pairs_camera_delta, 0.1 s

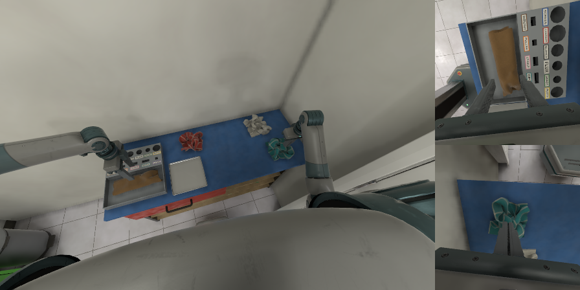R 383 -5 856, 3 38 92, -98 18 -4, 2. L -414 126 737, 1 56 83, -27 -79 54, 62. Base. Head -12 58. Camera 1610, 0 -53 -85

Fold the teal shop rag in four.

R: position x=-36 y=-11 z=-11 rotation rx=+2.9 ry=+1.1 rz=+9.3 grip=+1 | L: position x=+0 y=+0 z=+0
